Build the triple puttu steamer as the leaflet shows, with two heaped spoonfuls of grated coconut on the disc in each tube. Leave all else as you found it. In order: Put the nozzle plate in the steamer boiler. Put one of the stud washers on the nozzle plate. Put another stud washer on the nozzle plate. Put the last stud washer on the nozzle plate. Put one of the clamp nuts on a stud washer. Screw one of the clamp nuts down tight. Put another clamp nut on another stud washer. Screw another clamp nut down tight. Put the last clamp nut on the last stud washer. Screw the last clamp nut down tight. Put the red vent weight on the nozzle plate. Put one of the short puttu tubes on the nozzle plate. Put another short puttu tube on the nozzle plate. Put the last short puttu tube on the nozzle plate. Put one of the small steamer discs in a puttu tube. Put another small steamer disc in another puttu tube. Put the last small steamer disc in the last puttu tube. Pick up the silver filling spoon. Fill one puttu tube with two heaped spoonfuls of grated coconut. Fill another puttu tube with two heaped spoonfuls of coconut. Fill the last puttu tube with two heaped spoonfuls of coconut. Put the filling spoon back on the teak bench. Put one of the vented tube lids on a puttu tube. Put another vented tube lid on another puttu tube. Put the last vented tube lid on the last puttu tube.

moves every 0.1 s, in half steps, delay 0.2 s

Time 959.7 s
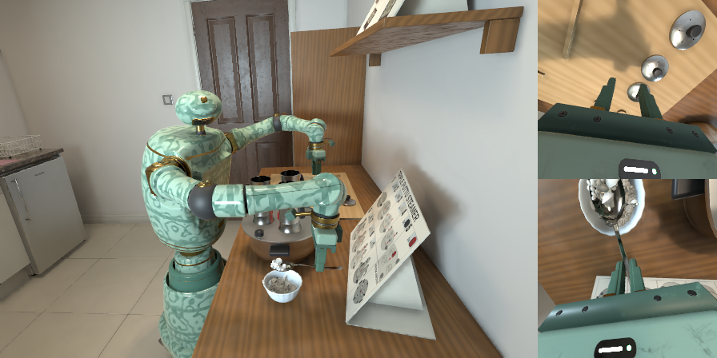C520 R526622411491600500501500600010e459570410 L548614571500600500523500403040e507558631

R498496500
R498480504
R498458506
R497430510500498500500
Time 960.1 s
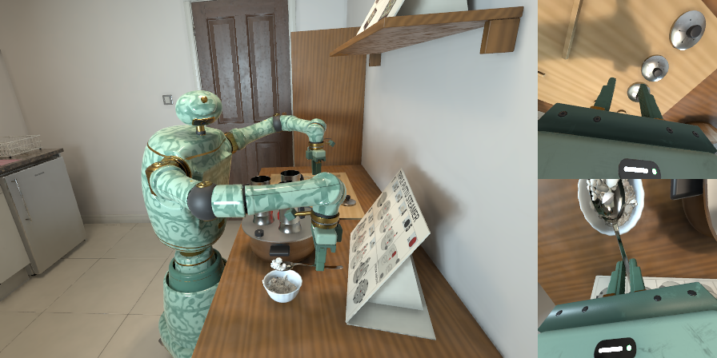C520 R526620411491600500501500600010e459569411 L548614571500600500523500403040e507558631

R497410516500496500500
R496398528500490500500
R493398540500484500500
R492404552500478498500
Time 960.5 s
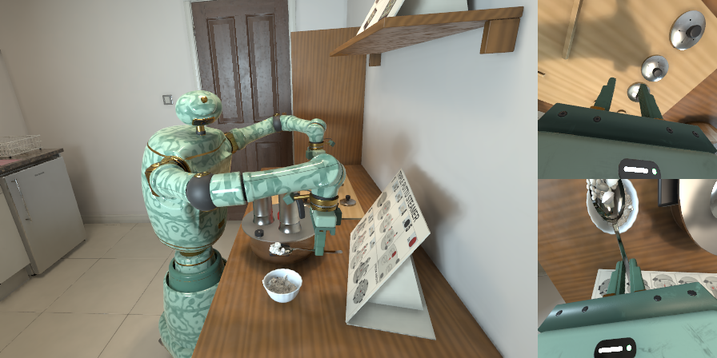C520 R526603414492600499498500600010e459559412 L548614571500600500523500403040e507558631

R489412563500474498500
R484420573502470498500
R482430581502468498500
R479442587502466498500
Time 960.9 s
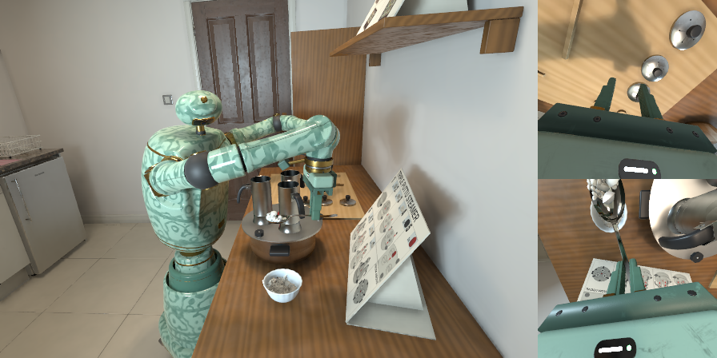C520 R524586425493600498482501598010e458547416 L548614571500600500523500403040e507558631

R475452588502464498500
R473460590502462498500
R471470588502462498500
R471478588502462498500e507494513
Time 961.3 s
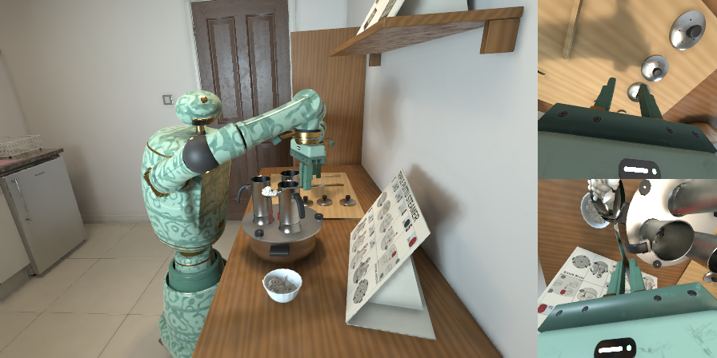C520 R519574445496600497455500589010e458540419 L548614571500600500523500403040e507558631

R469482586502464498500e513496515
R467488584502464498500
R463490585502462498500
R461496583504464498500
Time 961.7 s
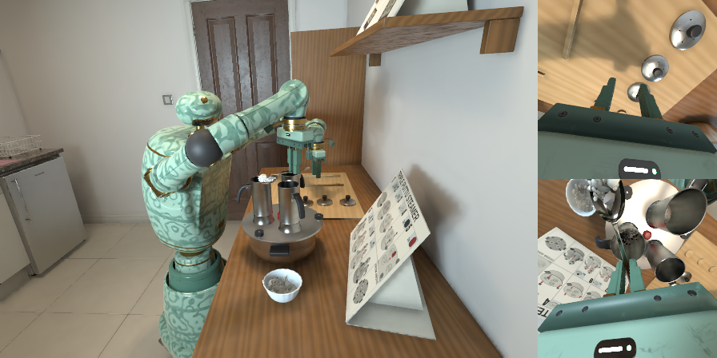C520 R513570461498600497434501576010e460539423 L548614571500600500523500403040e507558631

R463500581504464498500
R462502577504464500500
R460504573504462500500
R460508571504462498500
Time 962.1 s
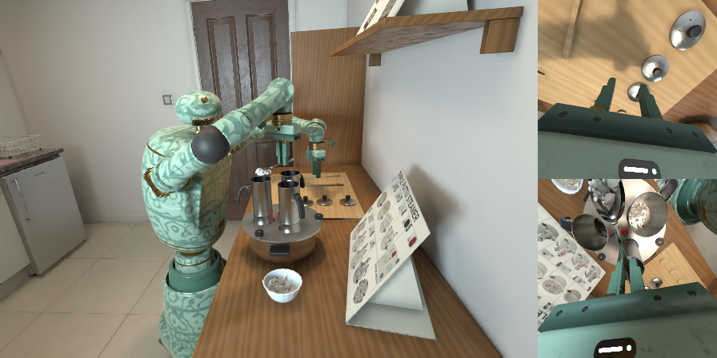C520 R505570481500600499415500552010e464538427 L548614571500600500523500403040e507558631

R461510565504466498500
R468508554502474500500
R477506538502482500500
R488504521
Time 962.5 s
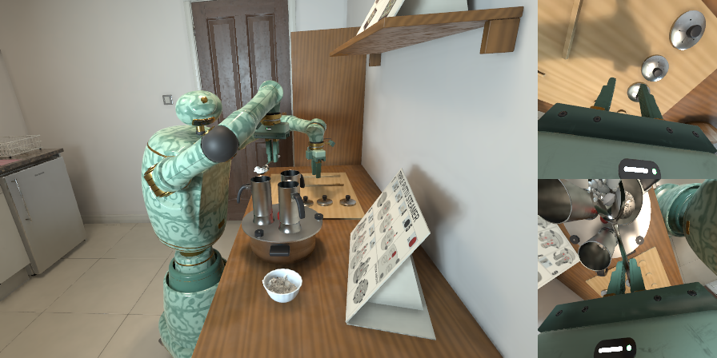C520 R497571494501600501405500531010e468540432 L548614571500600500523500403040e507558631

hold
hold
hold
hold
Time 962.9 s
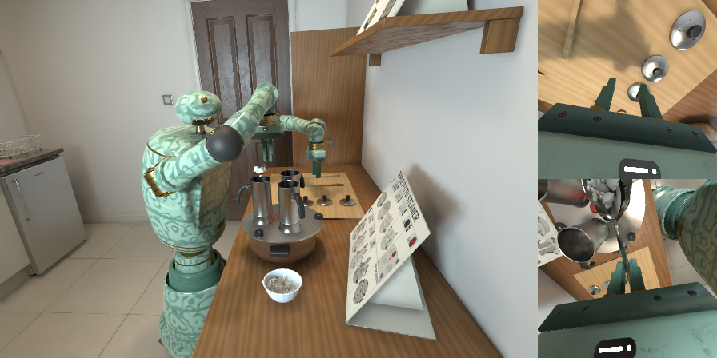C520 R495572497500600502403500526010e469540433 L548614571500600500523500403040e507558631

R500492500516500495500e502528480
R500482498531500490500
R499478492539500489500
R497476490539500491500
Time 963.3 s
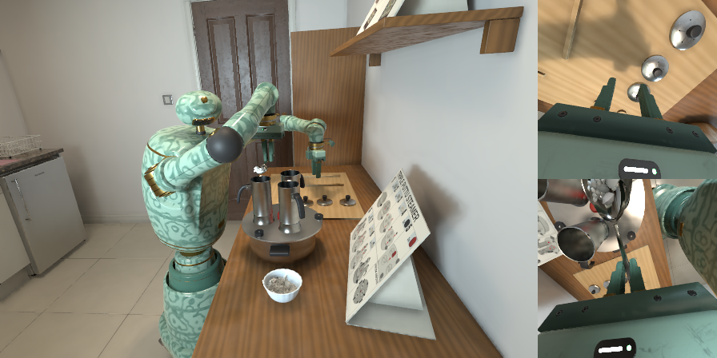C520 R496571498504599513403501526010e469545429 L548614572500600500523500403040e507558631

R497476490539500491500
R497478488539500491500
R495478486539500489500
R493480481539500489500
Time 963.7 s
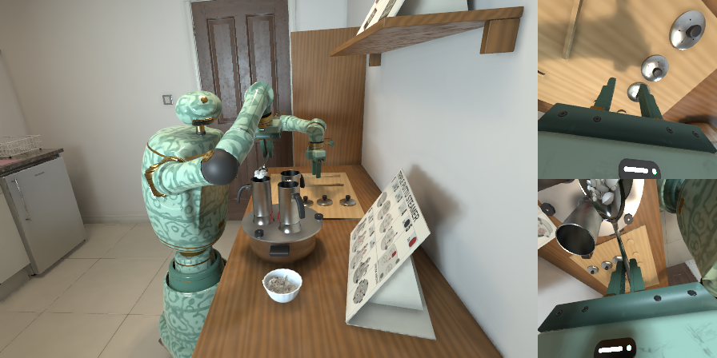C520 R495566495511591540403500526010e465557419 L548614571500600500523500403040e507558631

R494482479537500491500
R494484477537500491500
R494486477537500491500
R492486475539500489500
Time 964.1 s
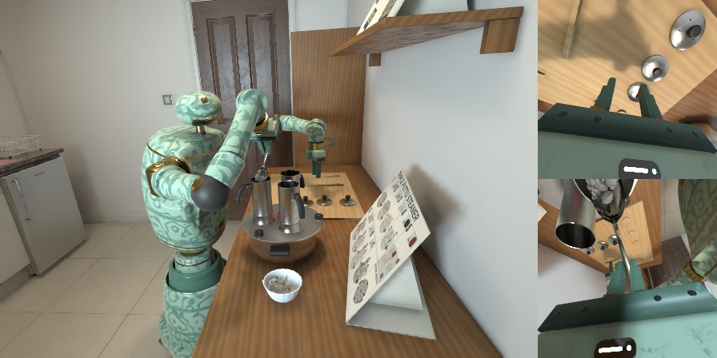C520 R494562491517575564403500526010e458570410 L548614571500600500523500403040e507558631

R490488471539500489500
R490490469537500491500e457574483
R492492469537500491500e455574488
R492494469539500489500
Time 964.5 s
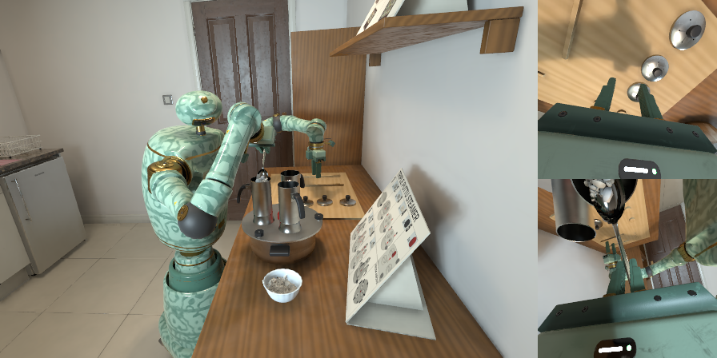C520 R492559485522552582403500526010e449585405 L548614571500600500523500403040e507558631

R491496465539500489500
R491500467535500491500
R494500479520500496500
R496500494508500499500
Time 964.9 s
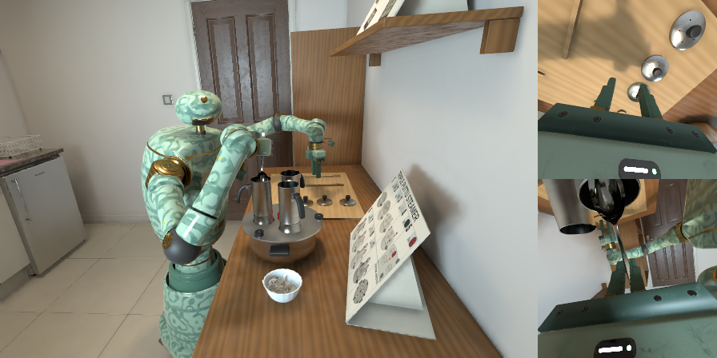C520 R491558479525529592403500526010e438601404 L548614571500600500523500403040e507558631

hold
R500496504498498500500
R503476514488498503500
R504454526479500506500
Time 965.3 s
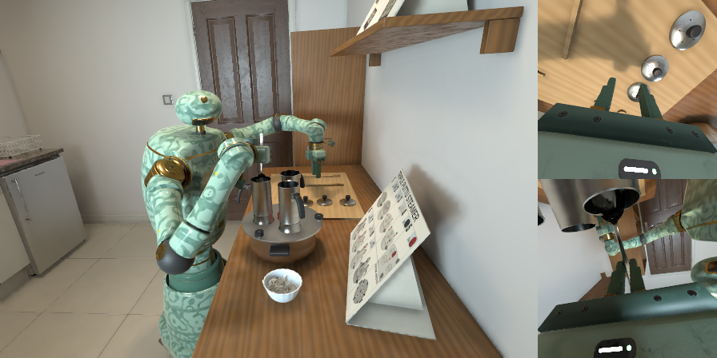C520 R491558478525523594403500526010e437602404 L548614571500600500523500403040e507558631

R505440533471500508500
R510438529469504508500
R524454498471522508500
R539474461475542510500
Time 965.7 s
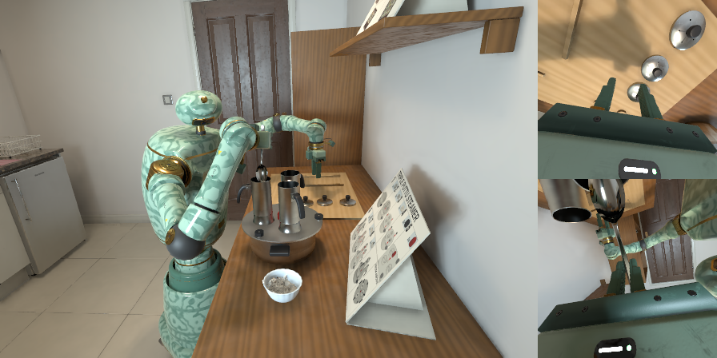C520 R493548483524542588403500526010e449583405 L548614571500600500523500403040e507558631

R556498430475564512500
R569520415475578516500
R574536398476588520500
R573546383482592521500
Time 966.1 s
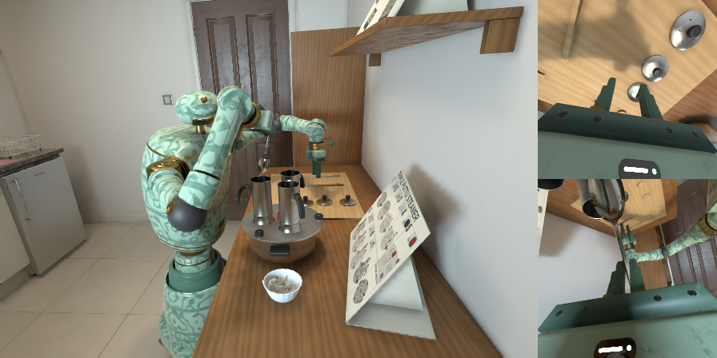C520 R504547471551560562423499563010e445569402 L548614571500600500523500403040e507558630

R566552371486592519500
R557556368491584517500
R544562371495570512500
R534568380498554504500
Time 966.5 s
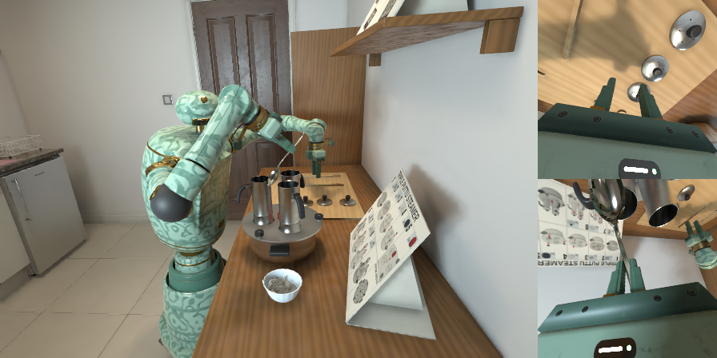C520 R519557445567572517476500597010e440564400 L548614571500600500523500403040e507558631

R525574394498532496500
R519580411499512490500
R512586427499504484500
R505592438498502478500
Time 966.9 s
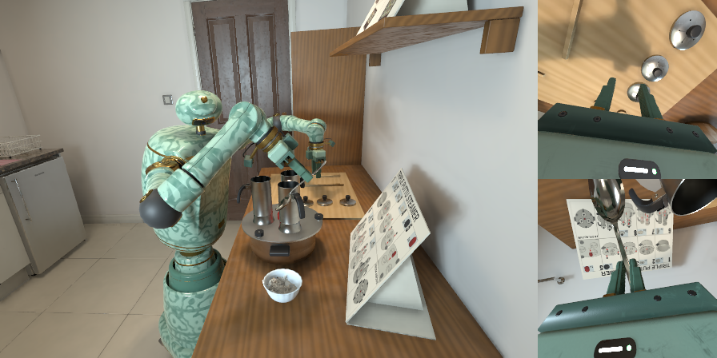C520 R525572423570571499501500600010e431572397 L548614571500600500523500403040e507558631

R498594452498500474500
R491590465498500472500
R486572479498500472500
R485550491498500476500
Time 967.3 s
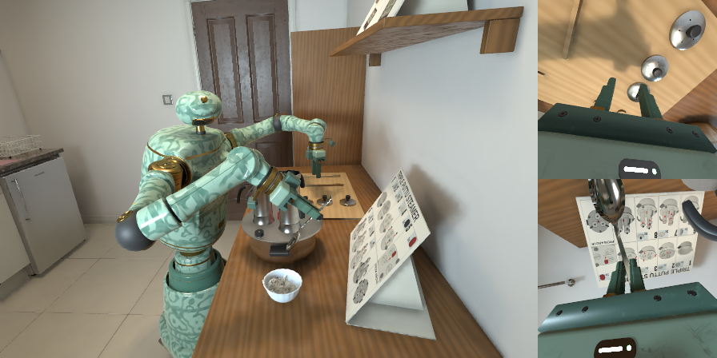C520 R525592412582558498502500600010e414581394 L548614571500600500523500403040e507558631

R488524497499500486500
hold
hold
hold
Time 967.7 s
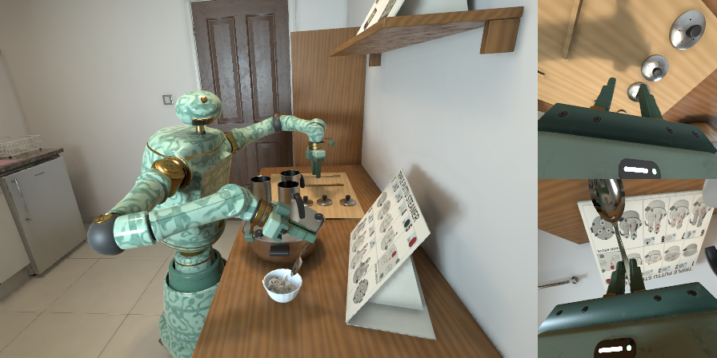C520 R523598411588548498502500600010e405580394 L548614571500600500523500403040e507558631

R498526506
R495552510
R493560507500500502500
R494554506499500508500
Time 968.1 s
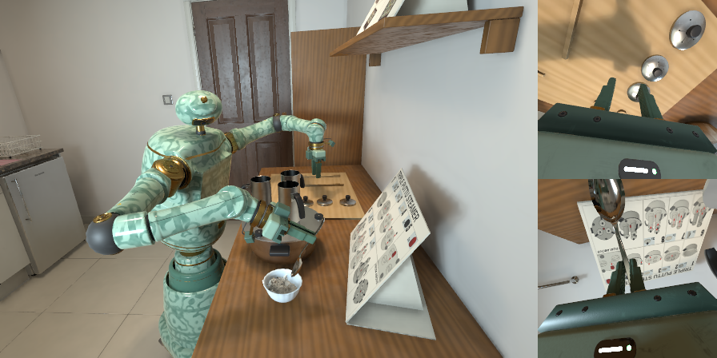C520 R523602412588548498502500600010e405581394 L548614571500600500523500403040e507558631

R499546508500500520500
R507538509502500530500
R511532511501500536500
R509530511501500538500
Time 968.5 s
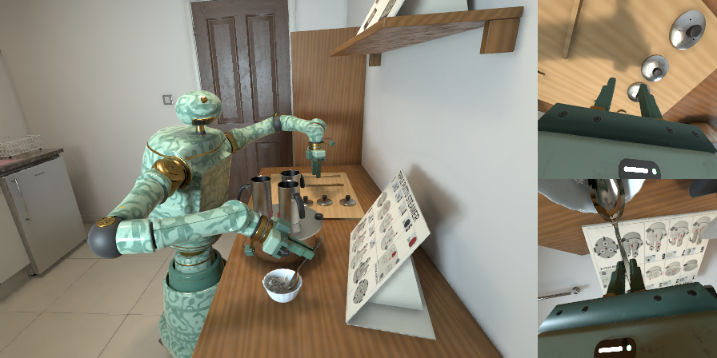C520 R522613413583556498502500600010e409584395 L548614571500600500523500403040e507558631

R505528508501500538500
R502528504501500536500
R502530502501500536500
R504532502503500538500
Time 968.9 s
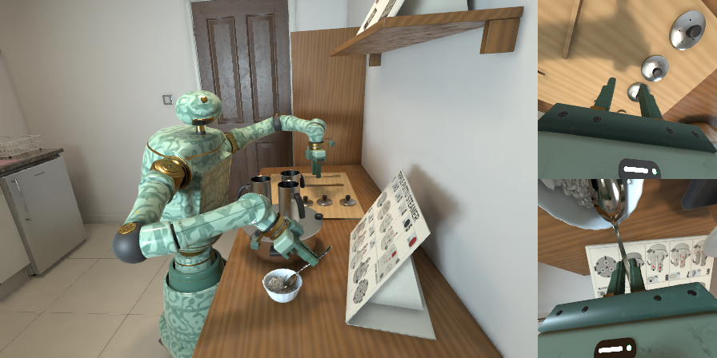C520 R525621415562579498502501600010e422587396 L548614571500600500523500403040e507558631

R502526502501500536500
R498520502501500534500
R494516502501500532500
R494512502502500530500
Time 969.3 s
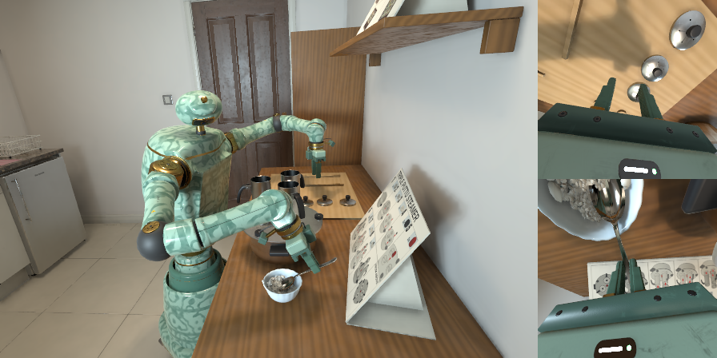C520 R525626414541591499501500600010e434587399 L548614571500600500523500403040e507558631

R496512500500500530500
R498512500500500530500
R498510498501500532500
R500510496501500532500
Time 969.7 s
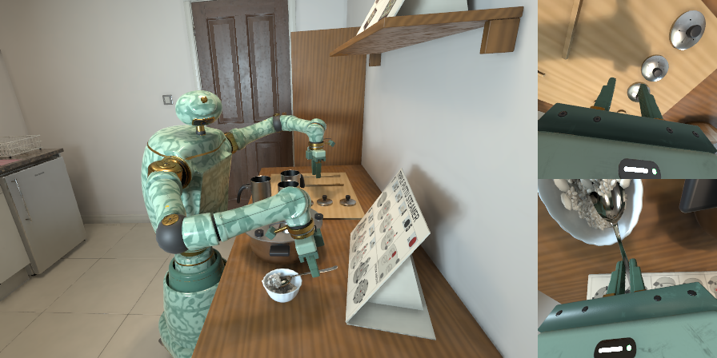C520 R524630414517599500501500600010e445584402 L548614571500600500523500403040e507558631

R500508494499500532500
R501504492497500532500
R501496488492500529500
R501486484488500523500
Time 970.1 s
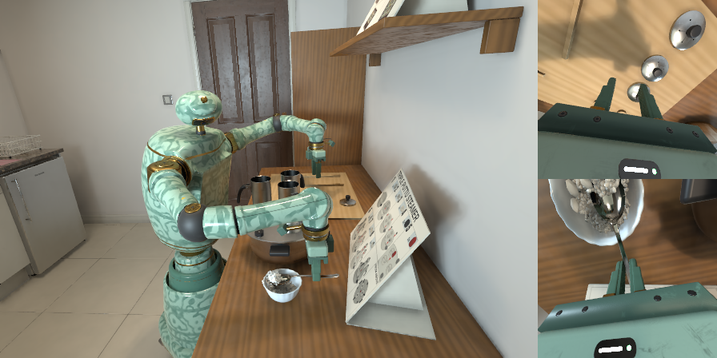C520 R525632413495600500501500600010e457580409 L548614571500600500523500403040e507558631

R503472490501500510500
R504462500516500495500
R504458502511500485500
R504460498499500484500
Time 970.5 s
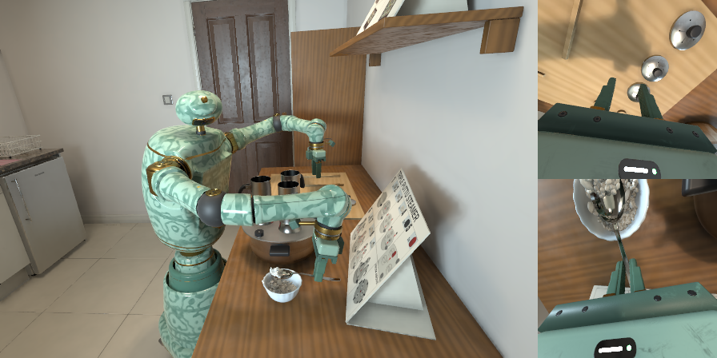C520 R525628410482598499501502600010e462575413 L548614571500600500523500403040e507558631

R502474500495500490500
hold
hold
hold
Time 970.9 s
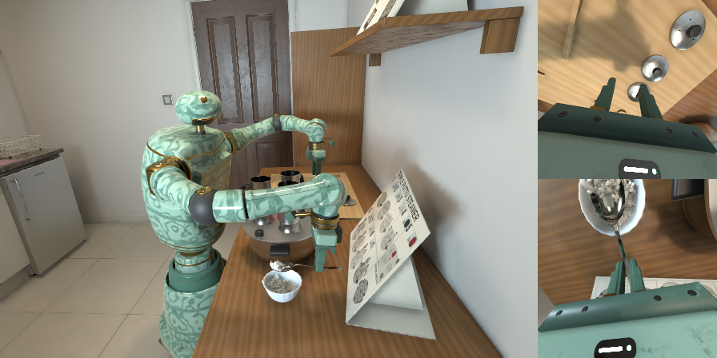C520 R526622411492600500501500600010e459573410 L548614571500600500523500403040e507558631

hold
R500478502
R500454506
R501426512500498500500
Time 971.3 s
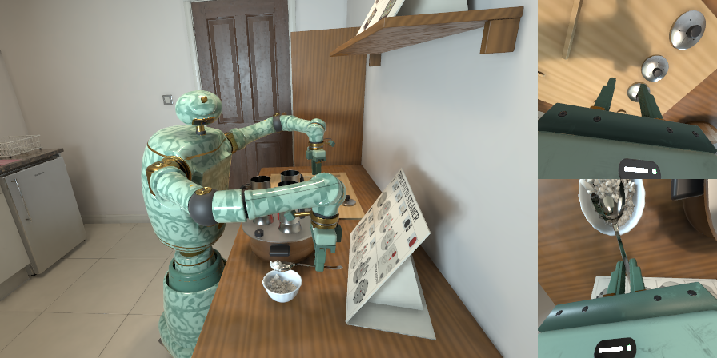C520 R526621411491600500501500600010e459572411 L548614571500600500523500403040e507558631

R503408518500496498500
R504398530500492498500
R505400543500488498500
R508404557500482498500
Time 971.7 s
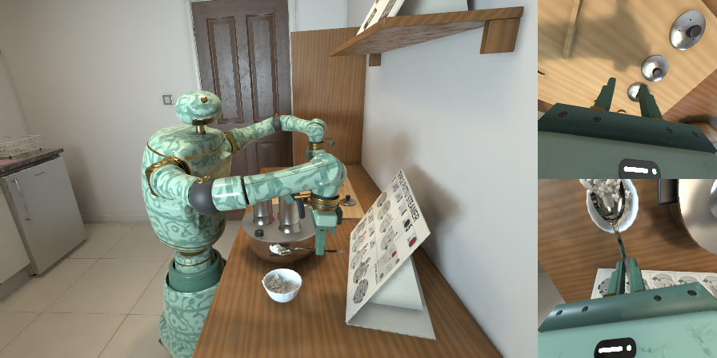C520 R527603414493600499498500600010e460562413 L548614571500600500523500403040e507558631

R511410567500478498500
R512418577500476496500
R511428585502476496500
R511440593502472496500
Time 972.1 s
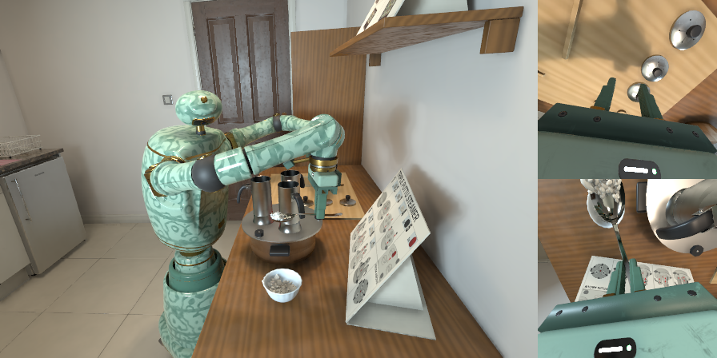C520 R529586426494600498486501599010e464550420 L548614571500600500523500403040e507558631

R510450597502470494500
R510460605502468494500
R508470605502468496500
R506482601502470496500
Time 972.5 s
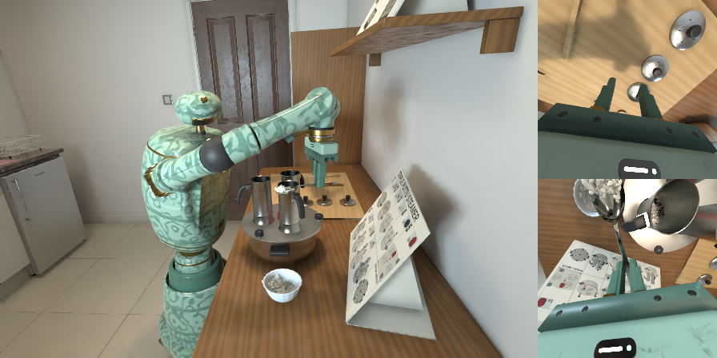C520 R532574446498600499465501594010e468543429 L548614571500600500523500403040e507558631

R505492593502472494500
R503506568502478496500
R500512544502486498500
R500510520
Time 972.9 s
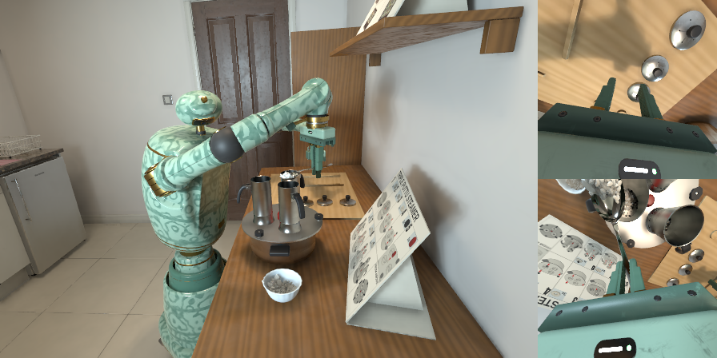C520 R533571467501600500446501584010e472541437 L548614571500600500523500403040e507558631

R500502506
hold
R498498500
hold
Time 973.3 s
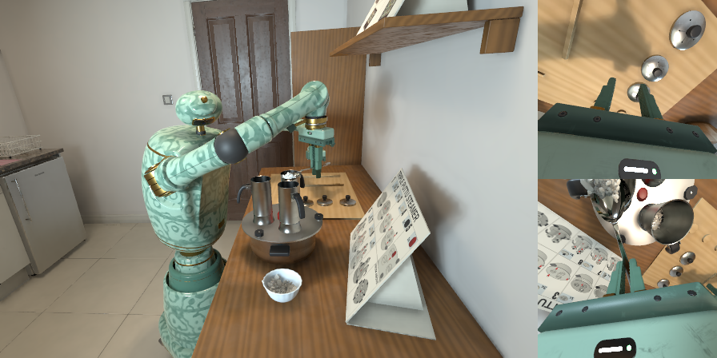C520 R533572471502600501442501582010e473542437 L548614571500600500523500403040e507558631

hold
R498488500509500487500
R498478502520500474500
R494472498525500468500
R493474493523500468500
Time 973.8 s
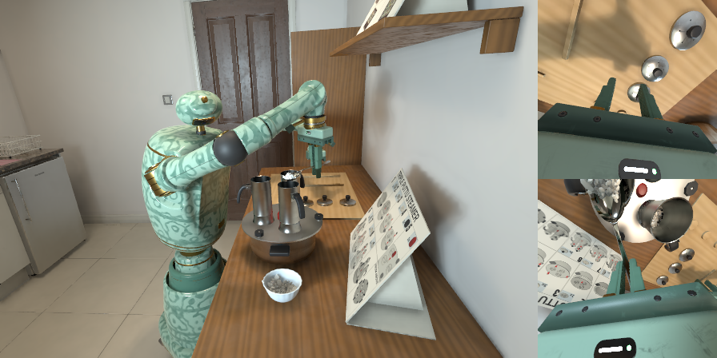C520 R533570471511599507442501582010e471545432 L548614571500600500523500403040e507558631

R491474493523500468500e473554442
R489476493523500468500
R489480489523502468500
R485480489523502468500
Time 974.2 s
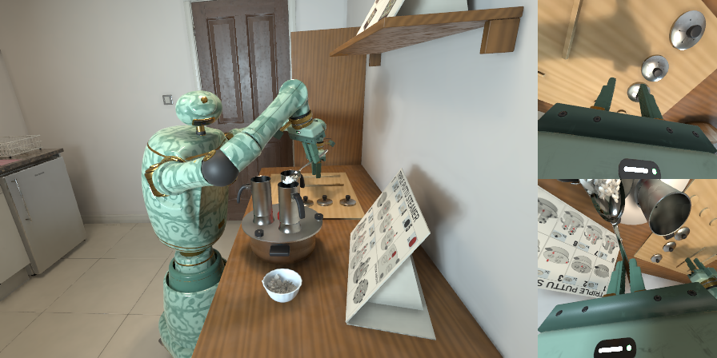C520 R532565470538589526442501582010e466556419 L548614571500600500523500403040e507559631

R483482487523500468500
R481484486522498470500
R479486486522500470500
R479486484523500468500
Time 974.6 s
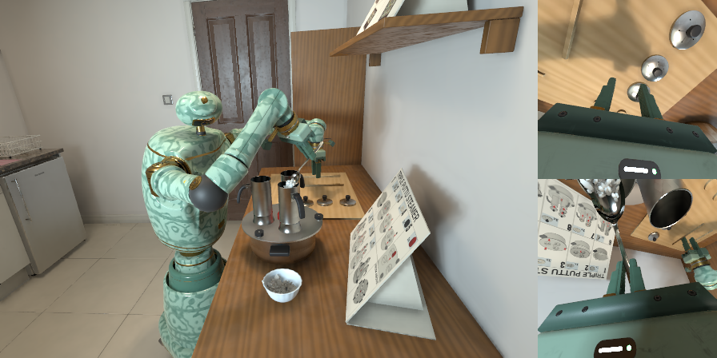C520 R528561467555574538442501582010e458568410 L548614571500600500523500403040e507559631

R475488482523500468500
R476490480523500468500
R473492482523500468500
R474494480523500468500e445576488
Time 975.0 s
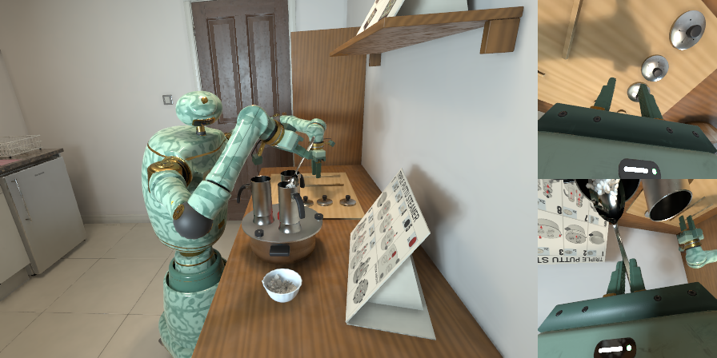C520 R524559464570552549443501582010e447582403 L548614571500600500523500403040e507559631

R472496480523500468500e442580495
R474498480520500470500
R483500487513500483500
R494500496504500494500
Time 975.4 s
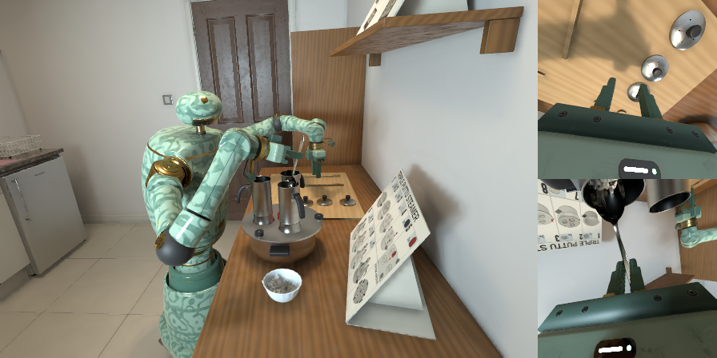C520 R517558459580523556443501582010e435598402 L548614571500600500523500403040e507558631

R500500502
R502496502
R507476509495500510500
R517456515488498519500
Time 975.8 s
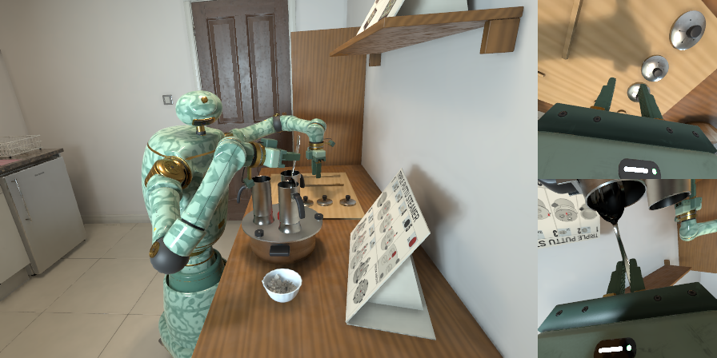C520 R517557459580523556442500582010e434600402 L548614571500600500523500403040e507558631

R524442522482498525500
R521442518480498526500
R497460492478490528500
R467488463476480530500
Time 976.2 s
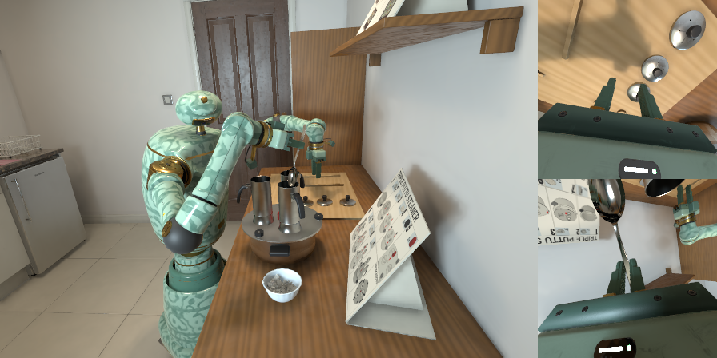C520 R522547463574542553442500581010e447581403 L548614571500600500523500403040e507558631

R448522444471470532500
R441550439465466533500
R435572441461466533500
R429584440459468533500
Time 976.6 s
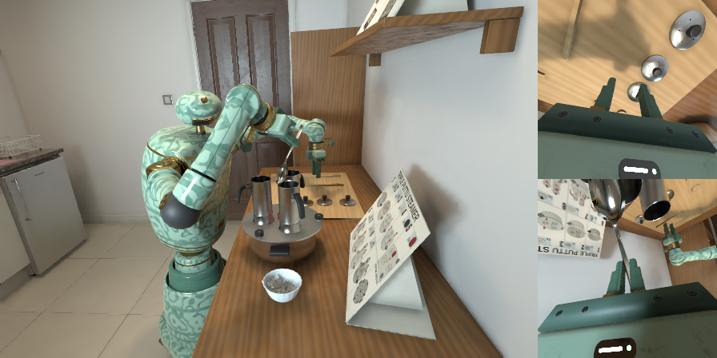C520 R512553451547571552425501566010e443568401 L548614571500600500523500403040e507558631

R427594436459468531500
R427600438460470527500
R429604440462472521500
R430604442462474519500
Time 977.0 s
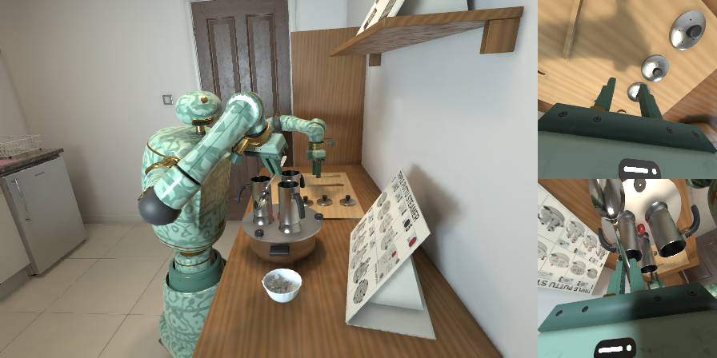C520 R498571439523590538413501550010e432565397 L548614571500600500523500403040e507558631

R434604443465476517500
R438606445465478513500
R442608449467480511500
R446610452469482510500
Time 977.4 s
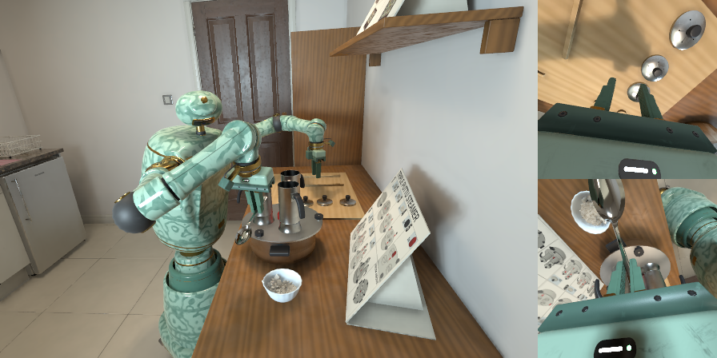C520 R483596425505599513405501531010e419569394 L548614571500600500523500403040e507558631

R451612456473484508500
R457614460477486506500
R466616467482488505500
R476610474488492503500
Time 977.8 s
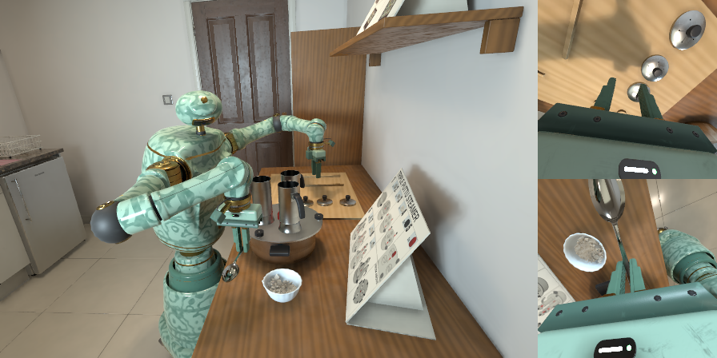C520 R474618417499600497402500521010e407573394 L548614571500600500523500403040e507558631

R483586483
R491560491496498500500
R496528498
R498508500
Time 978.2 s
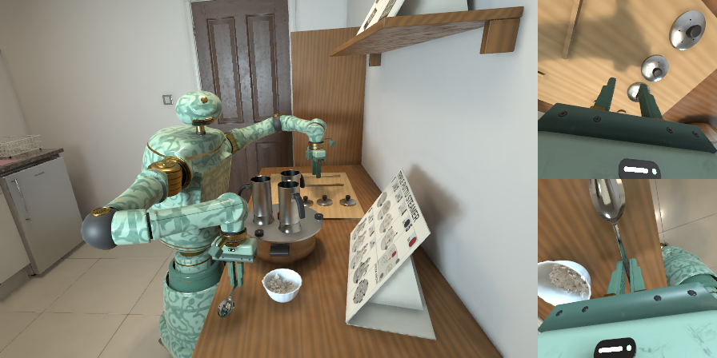C520 R470638413498600491401500516010e403576394 L548614571500600500523500403040e507558631

hold
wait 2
R500508500
R500518500
R500520500
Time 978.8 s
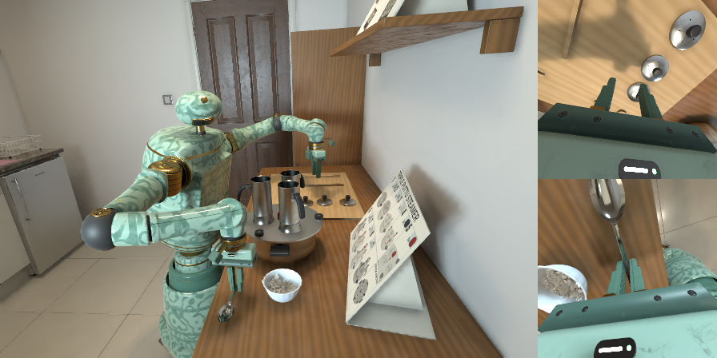C520 R470638413498600491401500517010e403577394 L548614571500600500523500403040e507558631

R498514500500500500520
hold
hold
hold
